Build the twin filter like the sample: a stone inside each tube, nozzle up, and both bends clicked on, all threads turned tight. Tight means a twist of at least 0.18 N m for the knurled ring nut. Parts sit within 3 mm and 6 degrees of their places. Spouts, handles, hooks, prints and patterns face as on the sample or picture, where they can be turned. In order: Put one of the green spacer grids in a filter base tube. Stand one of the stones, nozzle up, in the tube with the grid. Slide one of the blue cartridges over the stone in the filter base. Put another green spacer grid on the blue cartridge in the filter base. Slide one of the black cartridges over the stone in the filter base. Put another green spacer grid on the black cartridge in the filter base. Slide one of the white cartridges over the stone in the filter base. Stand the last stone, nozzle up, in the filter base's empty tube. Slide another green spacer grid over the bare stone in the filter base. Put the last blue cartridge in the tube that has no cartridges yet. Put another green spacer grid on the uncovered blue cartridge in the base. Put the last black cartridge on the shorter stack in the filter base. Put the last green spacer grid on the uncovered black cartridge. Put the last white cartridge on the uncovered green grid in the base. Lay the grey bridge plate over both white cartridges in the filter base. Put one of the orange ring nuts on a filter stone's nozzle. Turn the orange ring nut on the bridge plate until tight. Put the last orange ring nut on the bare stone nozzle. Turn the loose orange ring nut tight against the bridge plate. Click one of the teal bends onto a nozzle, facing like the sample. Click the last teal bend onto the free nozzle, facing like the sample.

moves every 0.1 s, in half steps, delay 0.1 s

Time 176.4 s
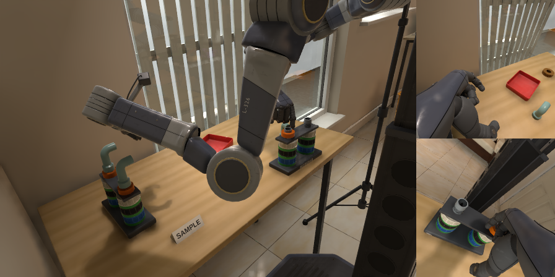C527 R555598457500600500551500414051t515500624i516590626m507543574r490540566l479539560e602528513 L458580422552580531552500414043t515493620i515414620m506457574r490460566l479461560e508567350

R494500460
R479498462i498505499e463504490
R466498474i497502500e458498490
R459498489
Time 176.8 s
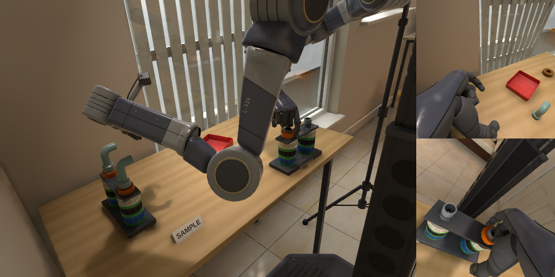C527 R554598449500600500552500414054t515500624i516596625m507543574r490540566l479539560e597530512 L458580422552580531552500414043t515493620i515414620m506457574r490460566l479461560e508567350

R462500507i498497501
R468500523i499495501
R481500533i500493501
R496500540i501493501
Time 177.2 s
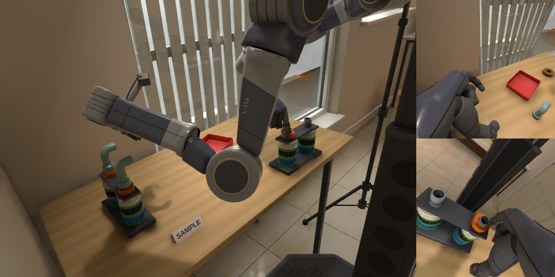C527 R546597448500600500551500414056t515500624i513599624m507543574r490540566l479539560e591530510 L458580422552580531552500414043t515493620i515414620m506457574r490460566l479461560e508567350

R513500541i502493501
R526500535i503495501e527490512
R538500523i503499501e532492512
R544500509i503501500e535496511
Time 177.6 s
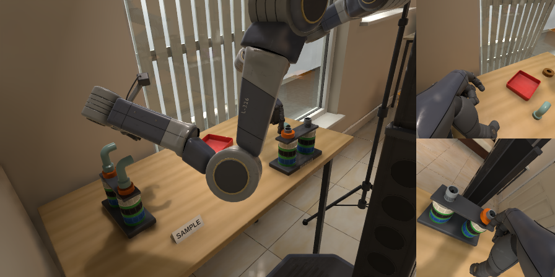C527 R546598457500600500551500414051t515500624i513589626m507543574r490540566l479539560e595528511 L458580422552580531552500414043t515493620i515414620m506457574r490460566l479461560e508567350

R541500492i501503500
R536498479
R523498467i499504499
R509500460i499504499
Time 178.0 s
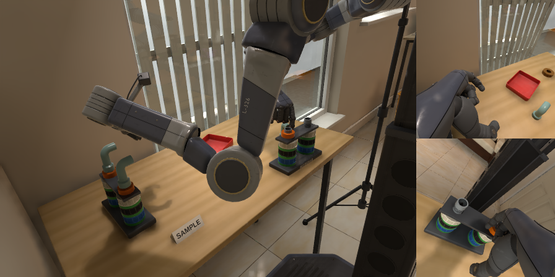C527 R555598457500600500551500414051t515500624i516590626m507543574r490540566l479539560e602528513 L458580422552580531552500414043t515493620i515414620m506457574r490460566l479461560e508568350

R494500460i498505499
R479498464
R467498475e459500489
R461500489i498499500
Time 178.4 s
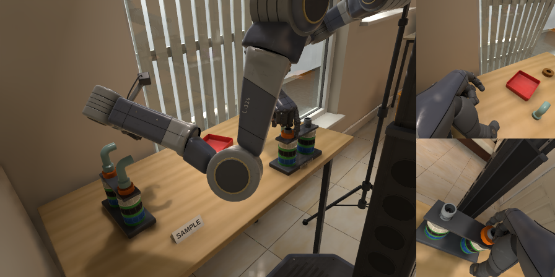C527 R554598449500600500552500414054t515500624i516596625m507543574r490540566l479539560e598531511 L458580422552580531552500414043t515493620i515414620m506457574r490460566l479461560e508568350

R462500507i498497500
R469500521
R480498535i500494501
R495498541i501494501
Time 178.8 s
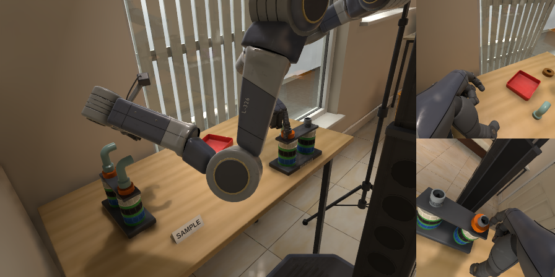C527 R546598449500600500551500414055t515500624i513598624m507543574r490540566l479539560e591530509 L458581422552580531552500414043t515493620i515414620m506457574r490460566l479461560e508567350

R513500541i502494501
R527500534i503495501e527490512
R539500521i503498501e531488514
R544498509i503501501
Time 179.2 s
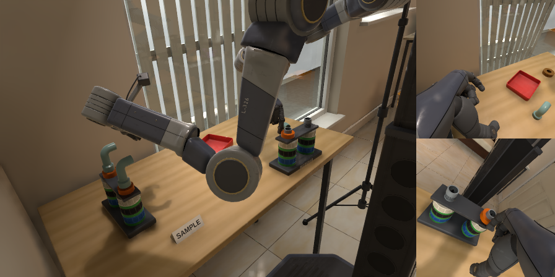C527 R546598457500600500551500414051t515500624i513590625m507543574r490540566l479539560e595529511 L458580422552580531552500414043t515493620i515414620m506457574r490460566l479461560e508567350

R541500492i501503500
R534500478
R523500467i499504499
R511498461i499505499
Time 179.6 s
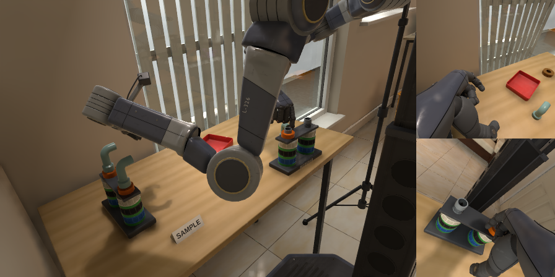C527 R554598457500600500551500414051t515500624i516590626m507543574r490540566l479539560e602529513 L458580422552580531552500414043t515493620i515414620m506457574r490460566l479461560e508567350

R494498460
R481498463i498505499
R484498477
R494500493i498500500e489496500
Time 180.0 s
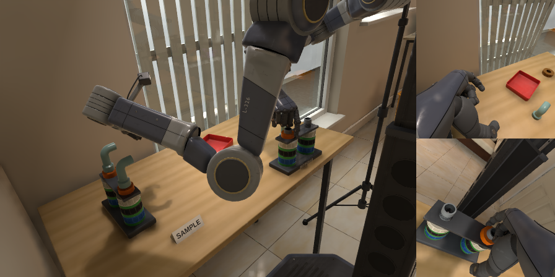C527 R554597449500600500551500414054t515500624i516596625m507543574r490540566l479539560e598531511 L458580422552580531552500414043t515493620i515414620m506457574r490460566l479461560e508567350

Ri498498500
Ri499498500
R500498500i500497500
R484500497i500496501
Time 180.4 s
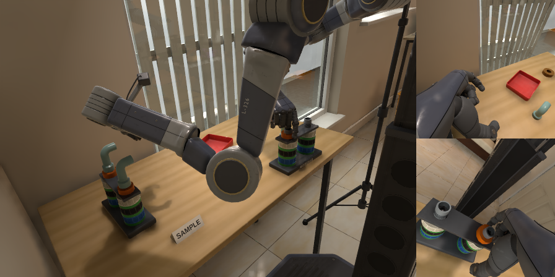C527 R553598448500600500551500414054t515500624i514596625m507543574r490540566l479539560e597530511 L458580422552580531552500414043t515493620i515414620m506457574r490460566l479461560e508568350

R468500499i501496501
R465500511i501495501
R468500523i501493501
R480500535i501492501
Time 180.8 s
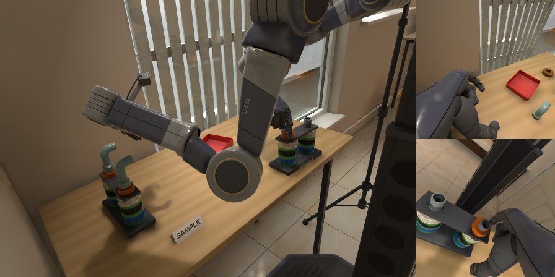C527 R549598448500600500551500414055t515500624i514598624m507543574r490540566l479539560e592531510 L458580422552580531552500414043t515493620i515414620m506457574r490460566l479461560e508568350

R495500541i502491502
R514500541e519488511
R528500536i502497501
R536498522i502500500
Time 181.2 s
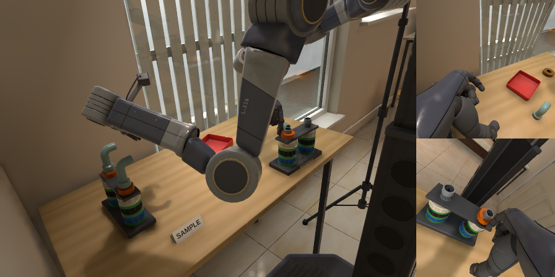C527 R544598455500600500551500414051t515500624i514590626m507543574r490540566l479539560e594529511 L458581422552580531552500414043t515493620i515414620m506457574r490460566l479461560e508567350

R541498507i500503499
R541500492i500504499
R536500479i499504499
R527498468e506500501
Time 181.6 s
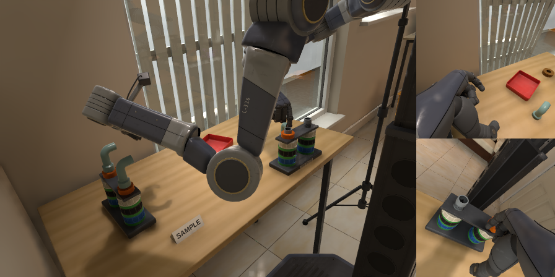C527 R553598458500600500551500414051t515500624i515590625m507543574r490540566l479539560e602529513 L458580422552580531552500414043t515493620i515414620m506457574r490460566l479461560e508567350

R517498457i499504500e493504497
R499500453e475508491
R484500456t500506500i500494500e464510488
R488500473t500508500i500499500e475506491
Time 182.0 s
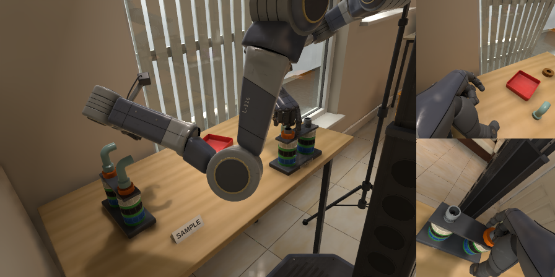C527 R556598450500600500551500414053t515500624i515594625m507543574r490540566l479539560e600530512 L458580422552580531552500414043t515493620i515414620m506457574r490460566l479461560e508567351

R499500488t500506501i500495501r500500499l500500499
R505498493t501511500i501490500m500500497r500500497l501501498
R510498491t501515500i501483500l501500497
R509500489t500500499i500502499m500500501r500500501l500500501
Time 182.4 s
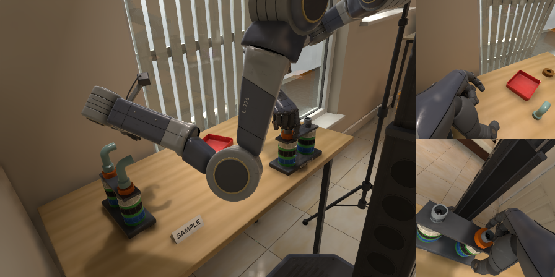C527 R555598446500600500551500414041t515509625i515587626m507543573r490540565l479539559e597531511 L458580422552580531552500414043t515493620i515414620m506457574r490460566l479461560e508567351

R509500491t500498500i500501500
R508500492i500501500l500500502
hold
R503500497
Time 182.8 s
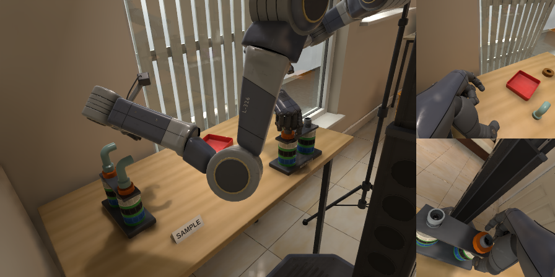C527 R556598444500600500551500414036t515512624i515584626m507543574r490540566l478539560e597532511 L458580422552580531552500414043t515493620i515414620m506457574r490460566l479461560e508567351

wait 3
R503498499
hold
hold
R503500499t500505500i500497500
Rt500513500i500489500
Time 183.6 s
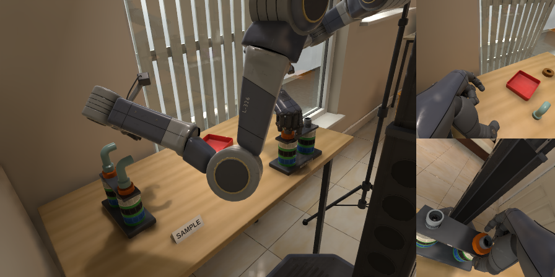C527 R556598443500600500551500414035t515512624i515582626m507543574r490540566l479539560e597532510 L458580422552580531552500414043t515493620i515414620m506457574r490460566l479461560e508567351

Ri500488500
Rt500503500i500494500
Rt500508498i501490498m500500499r500500499l500500499
Rt501520494i502479494m500500497r500500497l500500498
Rt502532489i504469488l501500497
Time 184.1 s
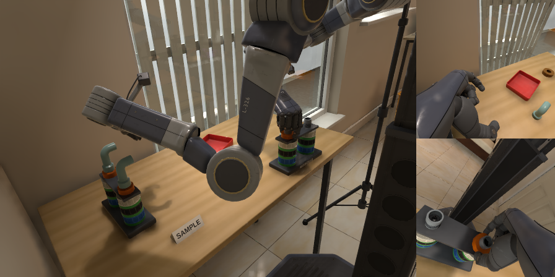C527 R556598443500600500551500414021t516522624i515572626m507543574r490540566l479539559e597532510 L458580422552580531552500414043t515493620i515414620m506457574r490460566l479461560e508567351

R503498499m500500497r500500497
Rt502532489i505468488m500500497r500500497l501501497
R503502499m500500497r500500497
R503508499i506469489m500500497r500500497l500500498
R501510498m500500497r500500497l500500498
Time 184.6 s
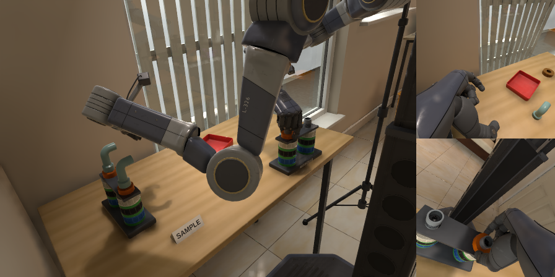C527 R556598443500600500551500414019t516523624i514571625m507543569r490540561l479540555e597532510 L458580422552580531552500414043t515493620i515414620m506457574r490460566l479461560e508567351

R503512499
R504512500t505532489m500500497r500501497l500501498
hold
Rt511531489m500501497l500501498
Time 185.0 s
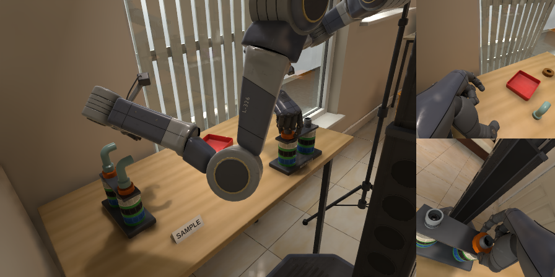C527 R556598443500600500551500414017t510524624i523570625m507543565r491541558l479540553e597532510 L458580422552580531552500414043t515493620i515414620m506457574r490460566l479461560e508567351

Rt512532489r499501499l500501499
R504512500500504500500
R504512500500522500500t513532489i496470488m500501499r499502499
R504512500501544498500e547508508
